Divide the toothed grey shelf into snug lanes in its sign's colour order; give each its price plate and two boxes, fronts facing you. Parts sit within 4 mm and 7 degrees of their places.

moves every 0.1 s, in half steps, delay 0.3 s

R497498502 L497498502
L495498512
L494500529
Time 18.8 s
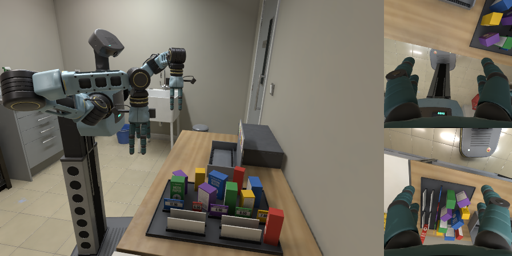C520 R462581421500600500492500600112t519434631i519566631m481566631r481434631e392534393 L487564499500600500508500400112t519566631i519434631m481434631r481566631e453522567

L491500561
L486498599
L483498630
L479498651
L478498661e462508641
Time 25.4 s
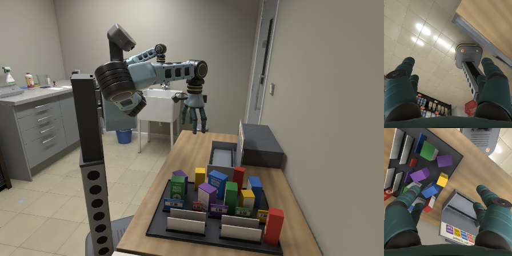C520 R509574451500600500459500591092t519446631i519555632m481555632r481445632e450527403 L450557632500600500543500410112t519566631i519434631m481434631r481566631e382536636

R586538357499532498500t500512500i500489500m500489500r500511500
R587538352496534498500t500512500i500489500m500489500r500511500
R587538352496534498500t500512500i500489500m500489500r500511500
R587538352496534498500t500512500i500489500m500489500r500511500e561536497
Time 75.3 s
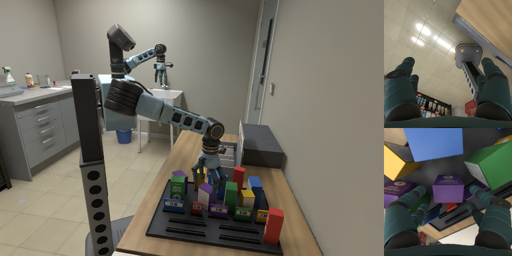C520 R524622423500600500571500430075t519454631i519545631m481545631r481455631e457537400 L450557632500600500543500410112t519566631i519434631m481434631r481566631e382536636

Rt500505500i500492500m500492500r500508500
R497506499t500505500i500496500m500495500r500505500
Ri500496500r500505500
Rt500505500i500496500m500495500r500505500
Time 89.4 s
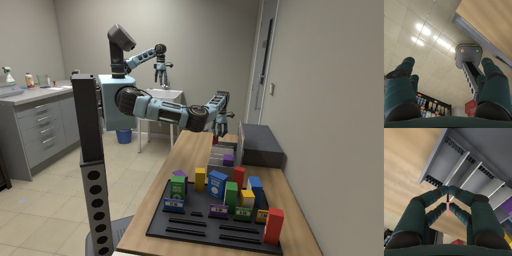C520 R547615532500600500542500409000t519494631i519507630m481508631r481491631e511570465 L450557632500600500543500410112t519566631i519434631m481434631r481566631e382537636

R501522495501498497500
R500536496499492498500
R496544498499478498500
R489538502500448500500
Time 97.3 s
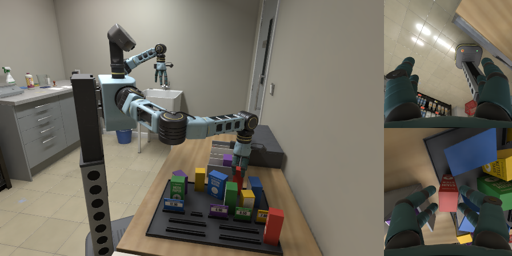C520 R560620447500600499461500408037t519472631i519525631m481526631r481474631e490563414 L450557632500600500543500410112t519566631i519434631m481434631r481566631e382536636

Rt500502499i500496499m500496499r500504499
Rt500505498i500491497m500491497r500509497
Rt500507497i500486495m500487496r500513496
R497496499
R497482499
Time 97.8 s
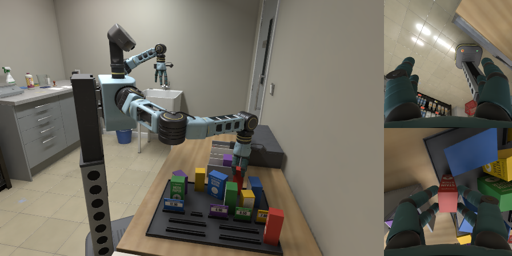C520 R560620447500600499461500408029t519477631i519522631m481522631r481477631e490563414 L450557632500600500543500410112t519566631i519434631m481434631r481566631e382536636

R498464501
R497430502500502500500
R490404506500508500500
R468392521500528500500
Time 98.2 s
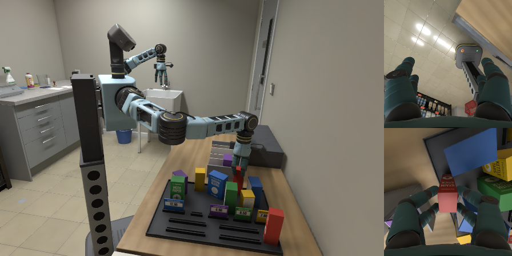C520 R560619447500600499461500408027t519478630i519521631m481521631r481478631e490563414 L450557632500600500543500410112t519566631i519434631m481434631r481566631e382536636

R444398539500550500500
R415426561500580500500
R395456578501602502500
R388480591501616502500
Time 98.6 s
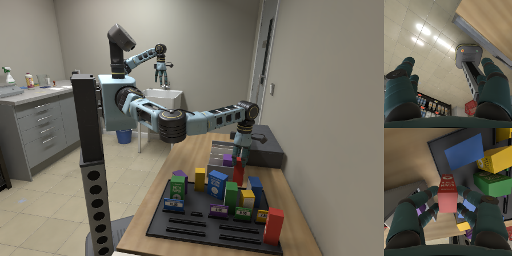C520 R558605448501600499454500411027t519478630i519521631m481521631r481478631e489560413 L450557632500600500543500410112t519566631i519434631m481434631r481566631e382536636

R392494597501622502500
R414498603501624502500
R441500609502624503500
R474500615504626502500e563520560
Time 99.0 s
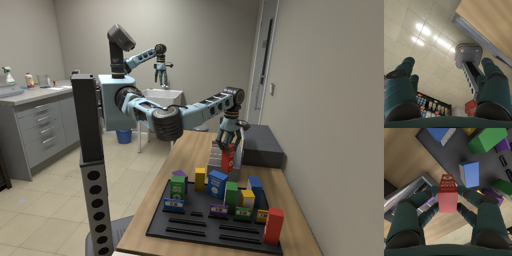C520 R543598460501600499415501447027t519478630i519521631m481521631r481478631e486558410 L450557632500600500543500410112t519566631i519434631m481434631r481566631e382536636

R503500621503626501500
R532500627501624502500
R553498631500624500500
R569498634500624500500e577500629
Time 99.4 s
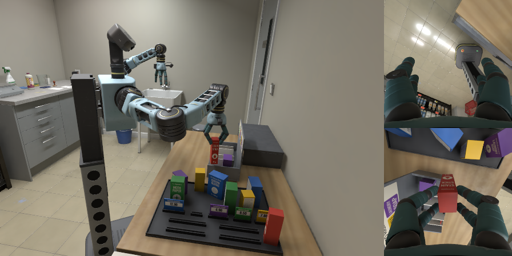C520 R534598477500600499401500512027t519478630i519521631m481521631r481478631e494561418 L450557632500600500543500410112t519566631i519434631m481434631r481566631e382536636

R576498634501624497500
R580498634501624497500
R579498632501622497500
R574502623501614497500
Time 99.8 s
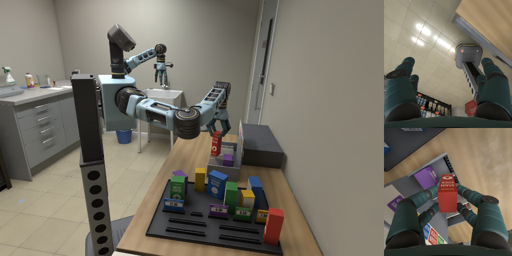C520 R542598498499600499430500571027t519478630i519521631m481521631r481478631e507563437 L450557632500600500543500410112t519566631i519434631m481434631r481566631e382537636

R564508606501600497500
R546516579500574496500
R529522550500548496500
R516518523502526496500
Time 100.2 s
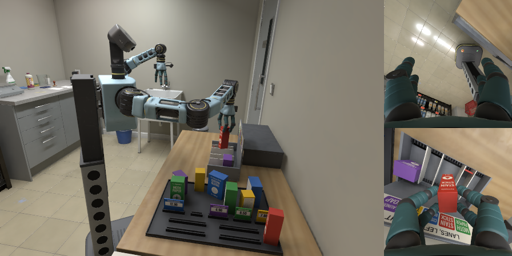C520 R555598519498600499487500599027t519478630i519521631m481521631r481478631e512561461 L450557632500600500543500410112t519566631i519434631m481434631r481566631e382537636

hold
hold
hold
hold
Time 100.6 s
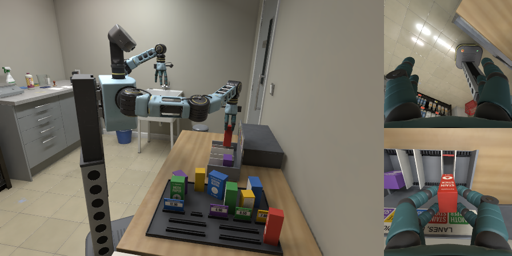C520 R560601527499600499515501599027t519478630i519521631m481521631r481478631e512561469 L450557632500600500543500410112t519566631i519434631m481434631r481566631e382537636

hold
hold
hold
R497498495
hold
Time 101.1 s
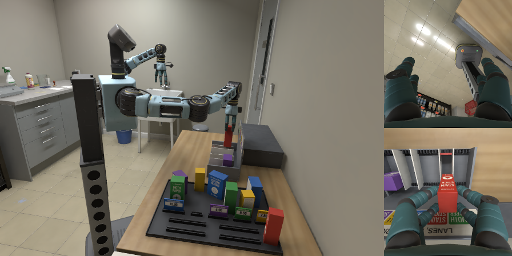C520 R560601528500600500516500599027t519478630i519521631m481521631r481478631e512561469 L450557632500600500543500410112t519566631i519434631m481434631r481566631e382537636

hold
R498500497
hold
hold
R499502494
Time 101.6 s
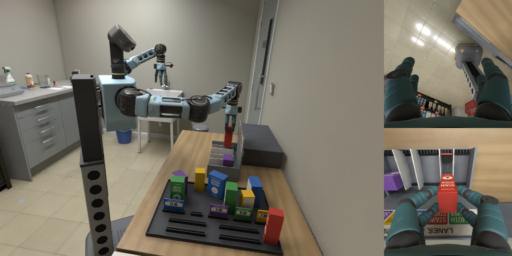C520 R560601527500600500516500599027t519478630i519521631m481521631r481478631e512561469 L450557632500600500543500410112t519566631i519434631m481434631r481566631e382537636

R498506492500502500500
R498514492
R499522494
R500530496
R498540497
R499548498
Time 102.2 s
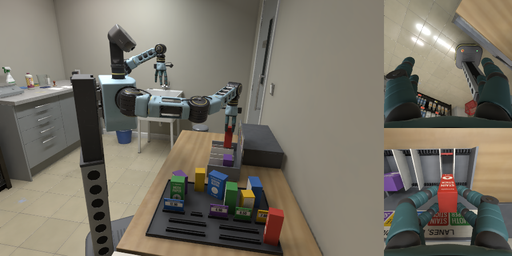C520 R560602527500600500517500599027t519478630i519521631m481521631r481478631e512562468 L450557632500600500543500410112t519566631i519434631m481434631r481566631e382537636

R497552499
R497548499
R496540498
R498532497
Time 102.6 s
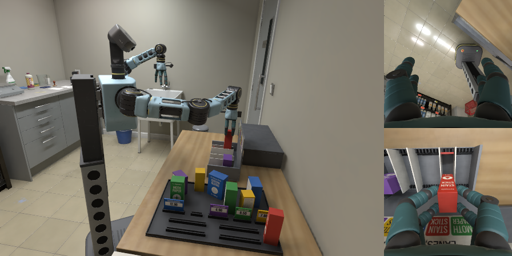C520 R560609526500600500517500599027t519478630i519521631m481521631r481478631e512565468 L450557632500600500543500410112t519566631i519434631m481434631r481566631e382537636

R498526497
hold
hold
hold
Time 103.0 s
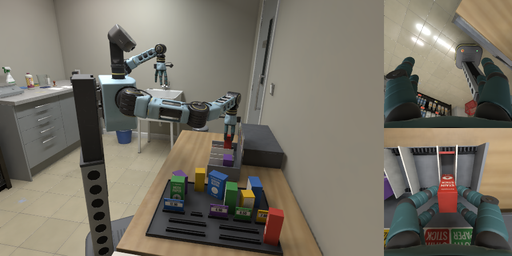C520 R560616527500600500517500599027t519478630i519521631m481521631r481478631e511567467 L450557632500600500543500410112t519566631i519434631m481434631r481566631e382537636

hold
hold
hold
R499502498t500506499i500489497m500488496
hold
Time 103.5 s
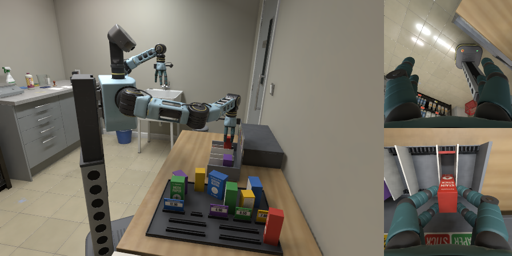C520 R560617526500600500517500599027t519478630i519521631m481521630r481478631e511568467 L450557632500600500543500410112t519566631i519434631m481434631r481566631e382537636

hold
Rt500505499i500492498m500491497r500509497
Rt500502499i500497499m500497499r500503499
Rt500499500i500501500m500501500r500499500
Rt500497500i500503500m500503500r500497500
Rt500497500i500503500m500503500
hold
R499496498t500499500
R499484498i500502500m500502500r500499500
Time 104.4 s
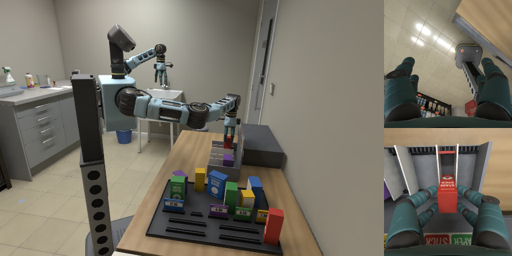C520 R560617527500600500517500599032t519475630i519523631m481524631r481475631e511568467 L450557632500600500543500410112t519566631i519434631m481434631r481566631e382537636

R498466497i500502500
R495436491500498500500i500502500m500502500r500499500
R491414477501492502500r500499500
R480420442502474503500t500499500
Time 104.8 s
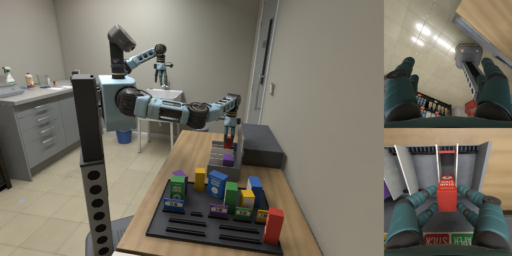C520 R560616527500600500517500599035t519474630i519525631m481526631r481474631e512567467 L450557632500600500543500410112t519566631i519434631m481434631r481566631e382537636

R468444401503456505500t500493500i500507500m500507500r500493500
R456478366504442507500t500490500i500509500m500509500r500490500
R450502346505434509500
R447516338504430511500i500505500
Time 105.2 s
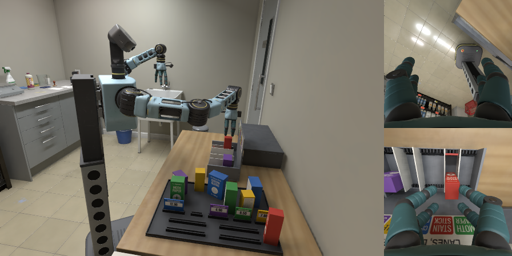C520 R558604520499600501506499600039t519472630i519527631m481528631r481473631e512563460 L450557633500600500543500410112t519566631i519434631m481434631r481566631e382537636

R446522337503426512500
R452522338501424513500
R463524337499422514500
R482524334499420514500
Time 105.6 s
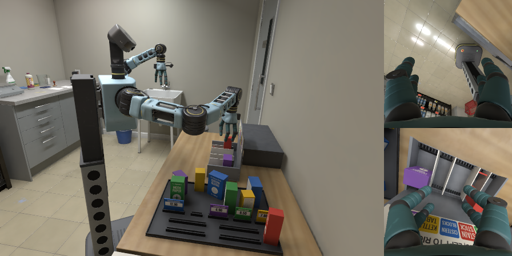C520 R551605496494600502470496595054t519464630i519535631m481535631r481464631e506565437 L450557632500600500543500410112t519566631i519434631m481434631r481566631e382537636

R503526334497418515500
R531526338496418514500
R556526347495418512500
R580526359493418511500
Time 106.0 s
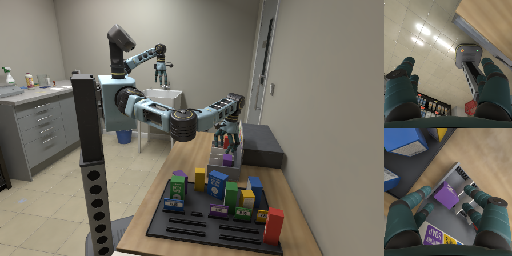C520 R547609470487599498433492574055t519464630i519535631m481535631r481464631e497564421 L450557632500600500543500410112t519566631i519434631m481434631r481566631e382537636

R595526368492422510500
R598522383491428508500
R593520397491436505500
R572514421492450502500
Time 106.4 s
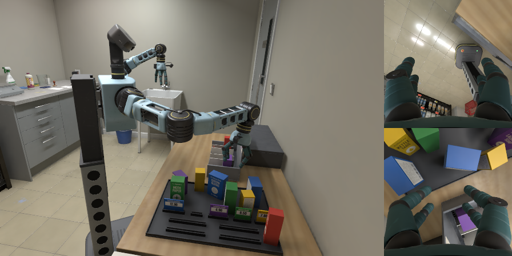C520 R558613447483598490409488539055t519464630i519535631m481535631r481464631e498564422 L450557632500600500543500410112t519566631i519434631m481434631r481566631e382537636

R549510446494466501500
R527504468495480499500
hold
hold
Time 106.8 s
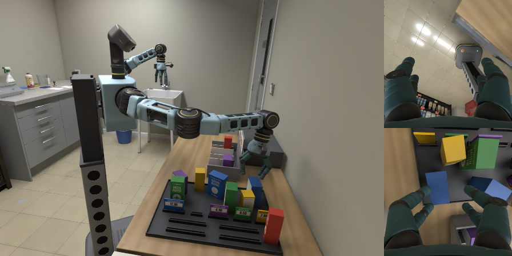C520 R571616433484597482402485511055t519464630i519535631m481535631r481464631e504564432 L450557632500600500543500410112t519566631i519434631m481434631r481566631e382537636

hold
hold
hold
hold
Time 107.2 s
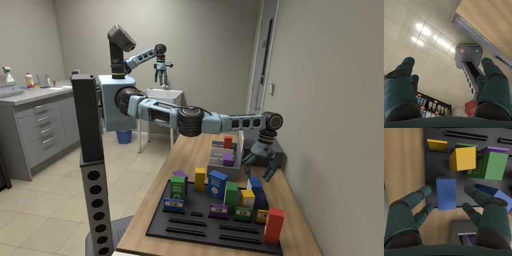C520 R573616432485597480401486507055t519464630i519535631m481535631r481464631e505563434 L450557632500600500543500410112t519566631i519434631m481434631r481566631e382537636

hold
R497498502
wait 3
R496510500
R494522501
R494540501
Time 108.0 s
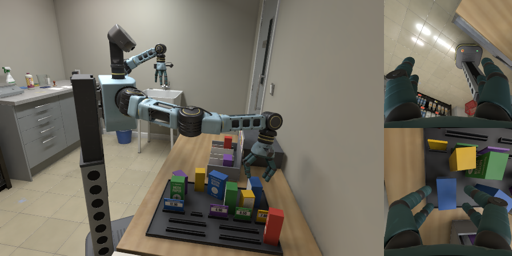C520 R573616432485597480401486507055t519464630i519535631m481535631r481464631e505563434 L450557632500600500543500410112t519566631i519434631m481434631r481566631e382537636

R496552500
R497552499
R497546499t500506500i500494500m500494500r500506500
R497530499t500501500i500498500m500498500r500502500
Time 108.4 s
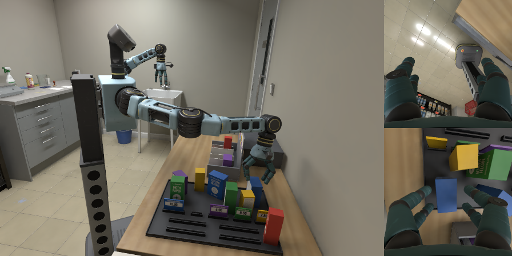C520 R573621432485597480401486507055t519464630i519535631m481535631r481464631e505565434 L450557632500600500543500410112t519566631i519434631m481434631r481566631e382537636

Rt500505500i500492499m500492499r500508499
Rt500504500i500495500m500495500r500505500
Rt500504501
Rt500504501i500496501m500496501r500504501
